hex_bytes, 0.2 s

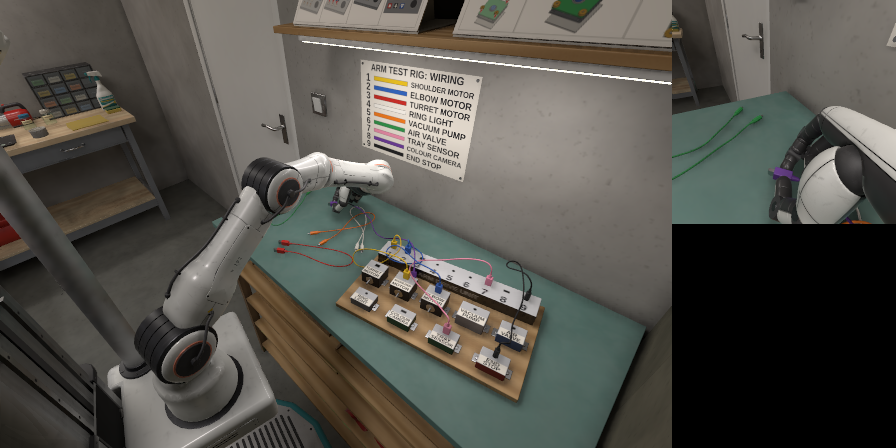R -55 700 1037, -53 84 6, 5 -4 100, 0, tips 24 53 154, 26 81 157, 9 64 89, -14 61 80, -31 60 72. Base. Camera 731, -4 60 80, 100 7 0

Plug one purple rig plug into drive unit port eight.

8348437A479C7F88A6FFF800800800800800800800800800800800800800800800800800800
